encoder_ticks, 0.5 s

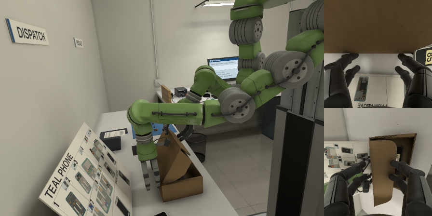R joints -30 -27 50 97 129 110 -12, 484 -43 987, 55 1 -83, -83 -3 -55, 55, tips 18 -35 147, 18 35 147, -18 33 146, -18 -35 146. L joints -17 40 2 52 140 119 68, 599 35 864, -5 0 -100, -1 100 0, 91, tips 18 53 146, 18 -53 146, -18 -53 147, -18 52 147. Torso joints 776. Base. Camera 645 666 1320, -16 -94 -29, -98 19 -8
1707,1741,2620,3157,3516,3302,1915,55,18,-35,147,18,35,147,-18,33,146,-18,-35,146,1853,2503,2066,2644,3644,3400,2818,91,18,53,146,18,-53,146,-18,-53,147,-18,52,147,776,0,0,2048

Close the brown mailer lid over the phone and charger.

1730,1773,2624,3102,3530,3343,1881,46,18,-27,147,18,34,147,-18,34,147,-18,-27,147,1853,2502,2066,2645,3644,3401,2816,91,18,53,147,18,-53,146,-18,-53,147,-18,53,147,776,0,0,2048
